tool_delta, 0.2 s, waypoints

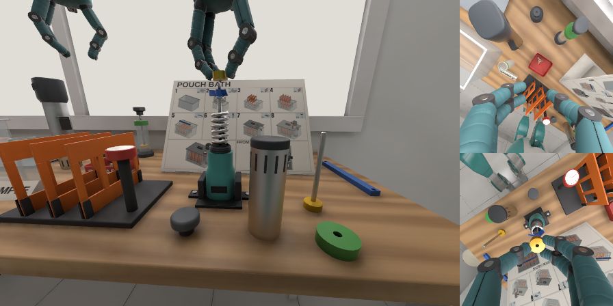R -13 -68 281, 0 100 0, -86 0 50, 14, tips 0 -16 145, 12 17 147, -12 12 146. L -347 -137 399, 1 100 0, 85 -1 53, 32, tips 0 25 146, 12 -24 147, -12 -24 146. Base. Camera 165, 0 26 97, 100 0 0

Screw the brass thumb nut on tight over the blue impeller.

R502500504500500500486t500513495i500487495m500492497 L500500500500500500501t500500499i500499500m500500500 B500500500
